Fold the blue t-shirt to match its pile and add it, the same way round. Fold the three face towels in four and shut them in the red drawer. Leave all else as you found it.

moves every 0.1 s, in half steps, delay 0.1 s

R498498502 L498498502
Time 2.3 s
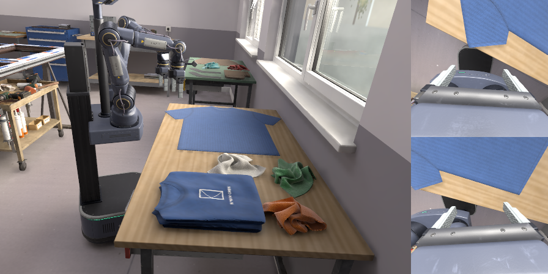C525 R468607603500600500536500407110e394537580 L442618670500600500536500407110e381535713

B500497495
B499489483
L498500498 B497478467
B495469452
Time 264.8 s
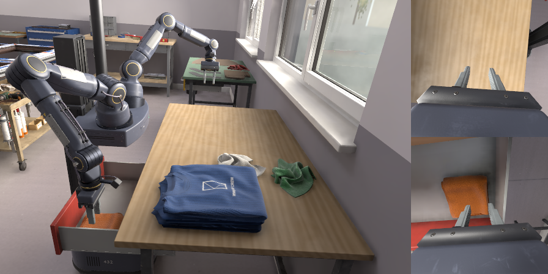C525 R414672441500600500498500400040e367556464 L511608677499591458400500502044e444526676

hold
hold
hold
R497480506500498500500
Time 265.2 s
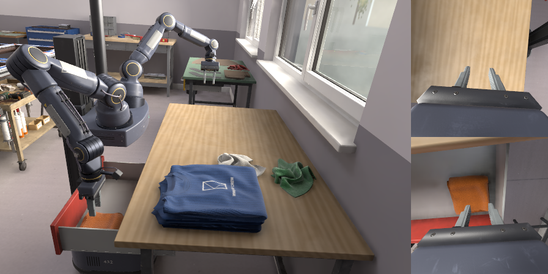C525 R414667442500600500498500400040e367551466 L511609677499591458400500502044e444526676

R496460509500494500500
R497440516500492500500
R498426522500490500500
R502422525500490500500
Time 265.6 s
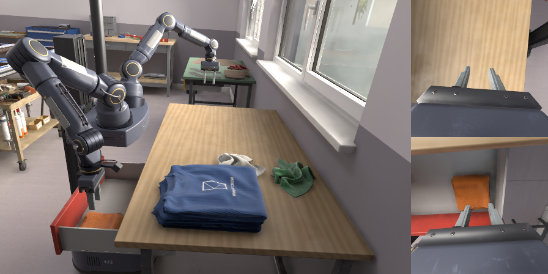C525 R414657445499600500503500400040e366541473 L511609677499591458400500502044e444526676

R506424525500488498500
R507428528500488498500
R509434528500488500500
R513440529500486500500
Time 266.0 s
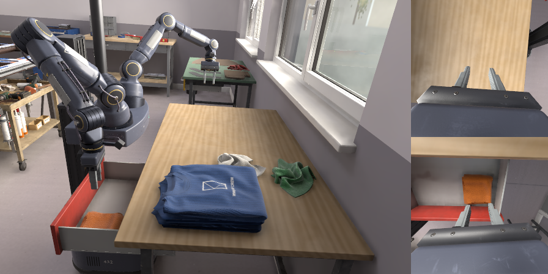C525 R415643450500600500511500401040e366532481 L511609677499591458400500502044e444526676

R517444531502482500500
R526444537500476498500
R537444543500470498500
R550446550500468498500
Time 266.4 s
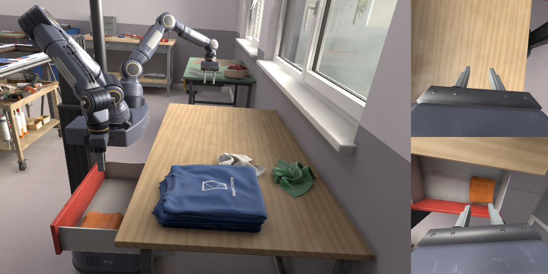C525 R420630457500600499524499403040e367524490 L511609677499591458400500502044e444526676

R561448556500468498500
R569452557500468498500
R575454560500468498500e521498487
R581458559500468498500
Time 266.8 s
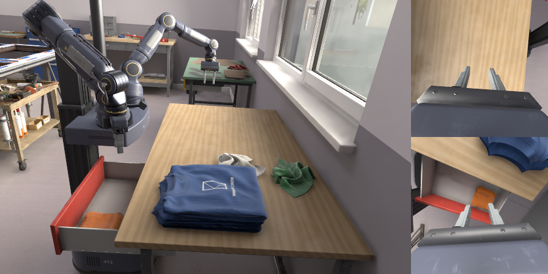C525 R433619468501600499547499412040e369521494 L511609677499591458400500502044e444526676

R582466555500470498497
R584472554501468496500
R581480549501468496500
R578490542500468498500
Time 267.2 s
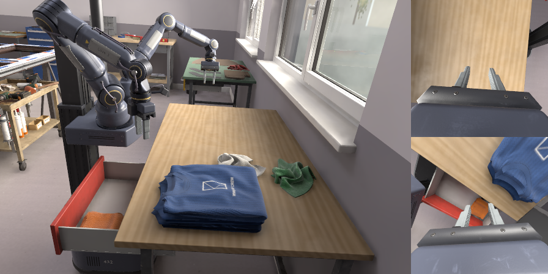C525 R453611482503600499569498428038e385516492 L511609677499591458400500502044e444526675

R573500537500468498500
R568508530500472498500
R559510523499476496500e613458609
R561514521497476495500e605480594
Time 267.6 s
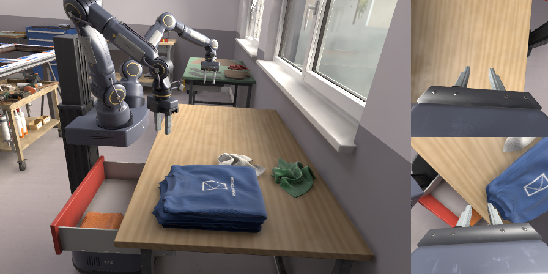C525 R467611489503600500582498443037e403508503 L511609677499591458400500502044e444526675

R566526526499474496500e604500567
R574536529501470496497
R572542529500468498500
R568544528498468498500
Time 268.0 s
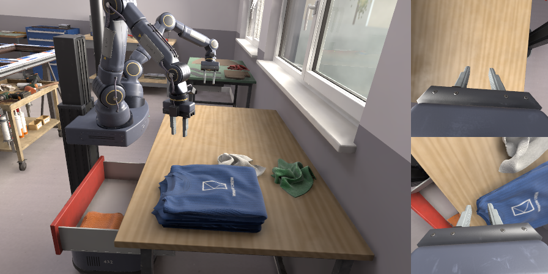C525 R483617495505600499592495461037e426506520 L511609677499591458400500502044e444526675

R561542525499468496500
R551540519499470496500
R544540514498478498500
R538540513498486498500
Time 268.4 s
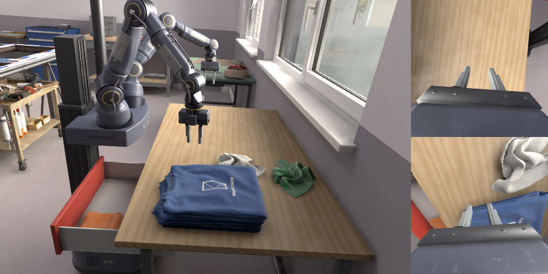C525 R496626501506600500599494484034e442512523 L511609677499591458400500502044e444525675

R533542510500490498500
R530542505500492498497
R526546503500492500497e546534504
R522544500500492500500e542532503
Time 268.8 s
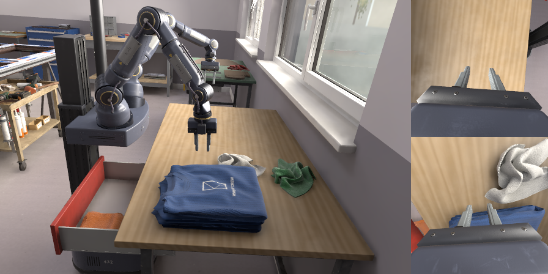C525 R505637503507600500600493494034e455521523 L511609677499591458400500502044e444526675

R514536499500494498500
R507524497500496498500
hold
hold
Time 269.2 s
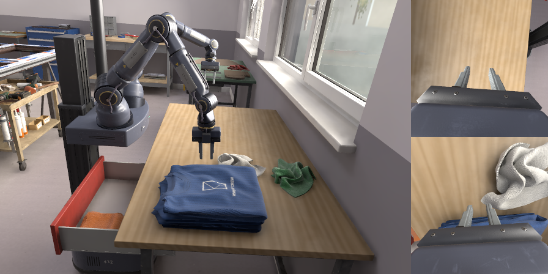C525 R508644503507600500600493498031e459524522 L511609677499591458400500502044e444525675

hold
hold
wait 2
R503508496
R509518494498500500503
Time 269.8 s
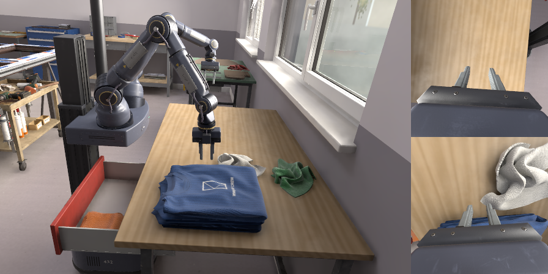C525 R508644503507600500600493498031e459524522 L511609677499591458400500502044e444526675

R514528492
R516534493500500498500
R511534494
R507528495
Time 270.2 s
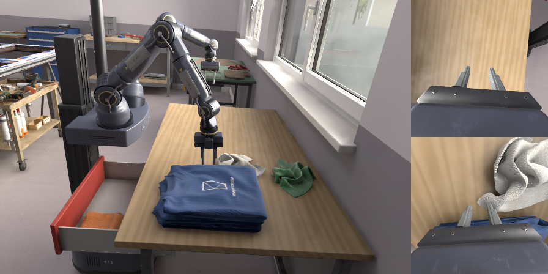C525 R511650502507600499600493498034e464529521 L511609677499591458400500502044e444526675

R504524499
R500522500
R498520500
R498518500
